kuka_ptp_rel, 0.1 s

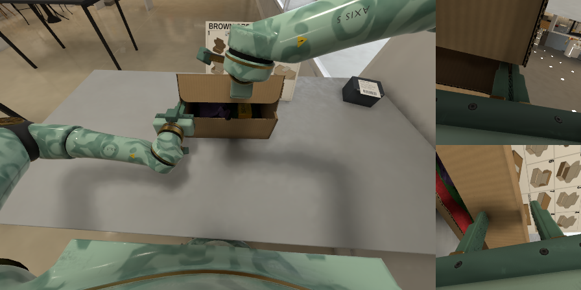R joints 130 16 -113 112 -143 86 -10, 566 -35 228, 73 0 -68, 68 -1 73, 62. L joints 80 41 -104 127 10 -109 137, 553 146 139, 99 0 -10, 0 100 -1, 3. Torso joints 253. Base. Head 3 56. Camera 173 4 475, 56 3 -83, 5 -100 0

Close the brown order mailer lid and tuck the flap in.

R: PTP_REL {A1 -0.28, A2 0.30, A3 -0.41, A4 0.29, A5 -1.60, A6 -0.28, A7 1.03}
R: GRIP(62.3)
L: PTP_REL {A1 -0.02, A2 -0.03, A3 0.02, A4 0.02, A5 0.03, A6 -0.06, A7 -0.02}
L: GRIP(4.6)
